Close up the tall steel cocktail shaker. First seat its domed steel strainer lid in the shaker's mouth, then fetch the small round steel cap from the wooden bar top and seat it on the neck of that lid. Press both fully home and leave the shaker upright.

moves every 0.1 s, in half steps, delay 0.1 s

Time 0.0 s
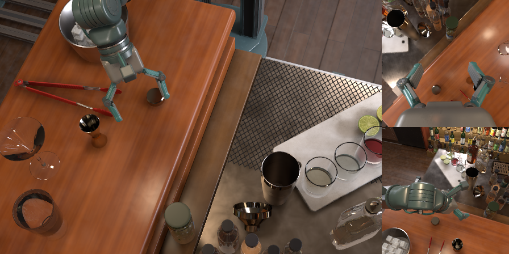C564 R451750380528581449412501453096e441714432

hold
B500504500
B500515500
B500529500
B500543500
B500553500
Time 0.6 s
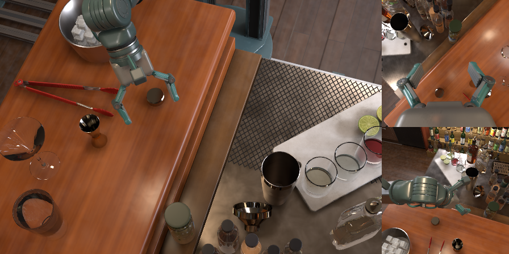C564 R461750377529581449412501453096e451714428

B500559500
B500561501
B500559501
B500553500
B500543500
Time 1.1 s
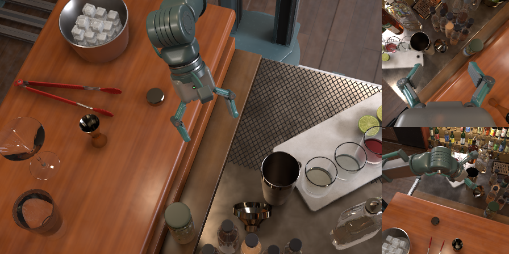C564 R492750367528581449412501453096e481714418

B500531500
B500516500
hold
hold
hold
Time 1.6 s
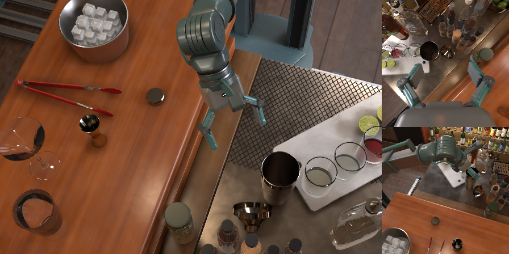C564 R499750365528581449412501453096e489714416

hold
hold
hold
R499506503498504501500
R497512503496510500500
R492522508492518501500
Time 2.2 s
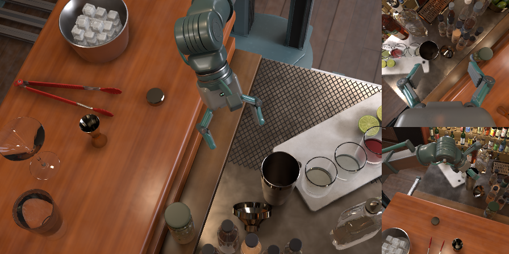C564 R499750365528581448411501454096e489715417

R489530511489526500500
R486540514486532502500
R487546516481534501460
R485550517479536502500
R484550520477536503460
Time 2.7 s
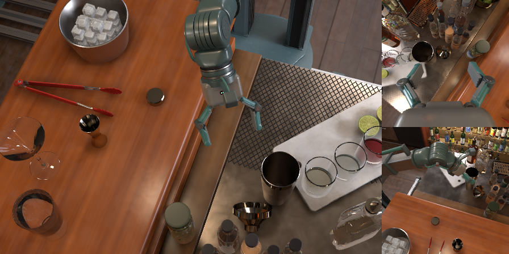C564 R497758367516575436404497473096e494726427

R484548520477534503460
R485542517478530505460
R488534514482522503460
R491526510486516504469
hold
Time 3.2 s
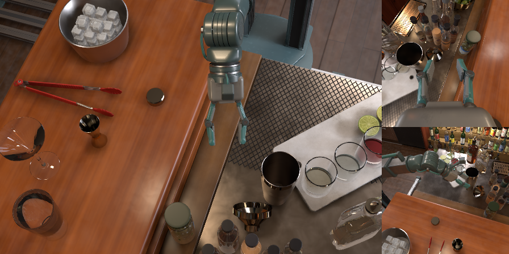C564 R494767370499565424400492495037e500739438

hold
hold
hold
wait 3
R502514495
R504530488
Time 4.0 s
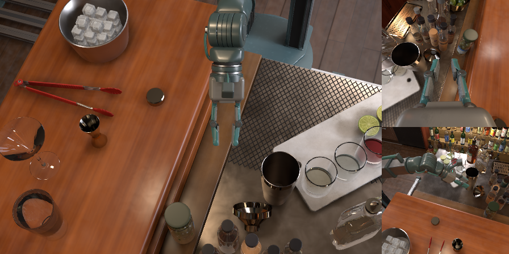C564 R494768371496563422400491498028e500740438

R505554476499500498500
R508572468
R510584461498500496500
R511592459
R511594459500500496500
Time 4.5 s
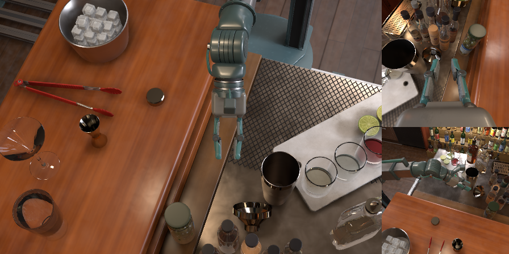C564 R495781365497563422400493498028e501752433

R511596459
R511592459
R512588460501500497500
R510572468
R507554475
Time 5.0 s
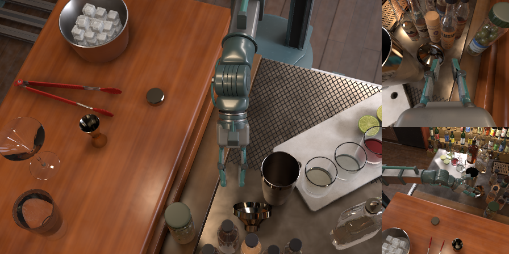C564 R497800356498563422400495498028e502768425

R505532485499500498500
hold
hold
hold
hold
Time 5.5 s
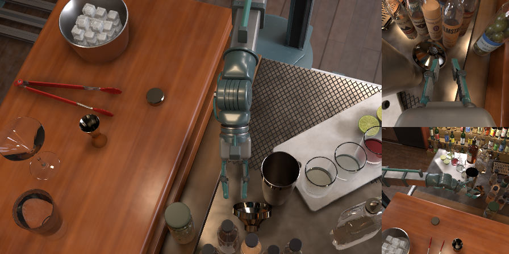C564 R498806354499563422400496498028e503772423

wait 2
R500506494
R498514486500502500500
R497522473
R499528466
R499526466500502500500
R499522472
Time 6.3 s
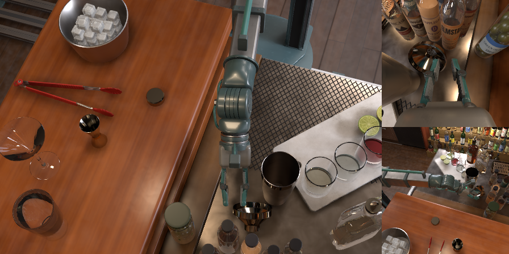C564 R498810349498563422400496499028e503775418

R499514483
hold
hold
R500500500500500500472
hold
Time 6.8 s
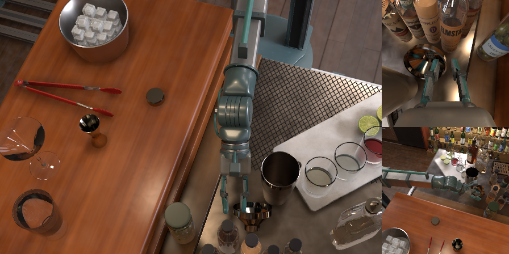C564 R498812347498563422400496499028e503777416

hold
hold
hold
hold
hold
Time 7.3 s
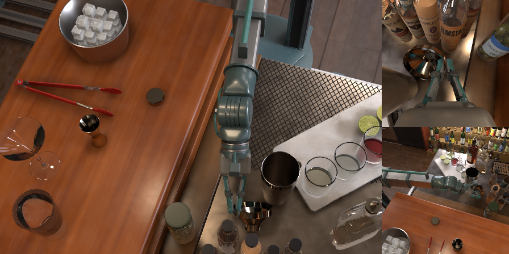C564 R498812347498563422400496499005e503777416

hold
R486492504
R471486508500498500500
R444478517500494500500
R428476526500488500500
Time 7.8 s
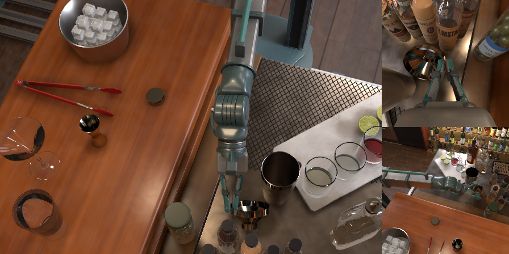C564 R494810348499563422400496498005e499775417

R439478541500478500500
R468480552500466500500
R499484561500458500500
R521486565500454500500
R530488566500454500500
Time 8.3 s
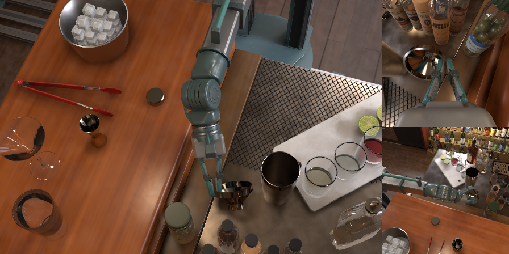C564 R488806358517563424403496475005e485772425

R534488566499452498500
R536490565499452498500
R538492564499452498500
R540496564500452500500
R542498565500452500500
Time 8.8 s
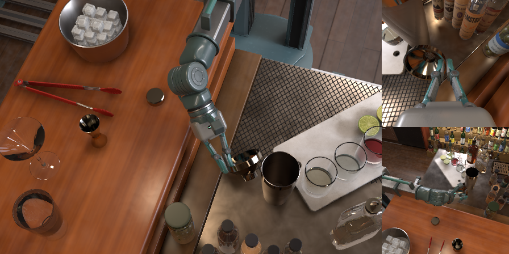C564 R495804372542563434417496444005e480771433

R544500564500452500500
R547502565500452500500
R547504565500452500500
R547504565500452500500
R547504565502452499500
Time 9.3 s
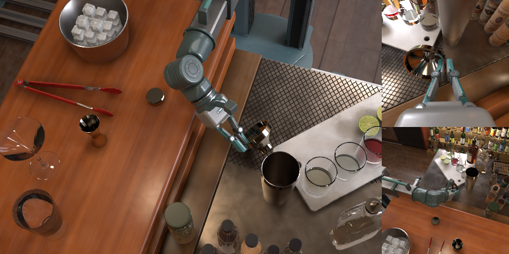C564 R505805386561563452442495419005e479771437

R547504565502452499500
R546504563502452499500
R546506563500452500500
R542508560500454500500
R538514556500460500500
